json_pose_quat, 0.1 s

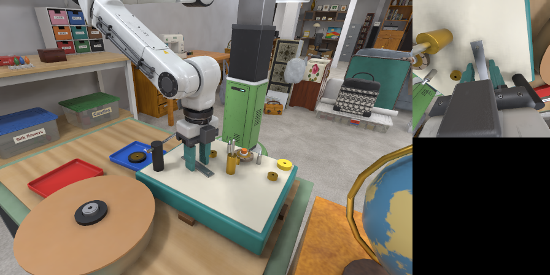R 636 301 881, 0 0 -100, 99 -13 0, 36. Base. Camera 981 618 1208, -67 -57 -47, -66 75 4
{"arm": {"position": [0.636, 0.301, 0.881], "rotation": [0.000, 0.753, 0.659, 0.000], "gripper": 0.036}, "base": [0.000, 0.000, 0.000]}

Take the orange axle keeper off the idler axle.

{"arm": {"position": [0.630, 0.304, 0.898], "rotation": [0.000, 0.763, 0.647, 0.000], "gripper": 0.030}}
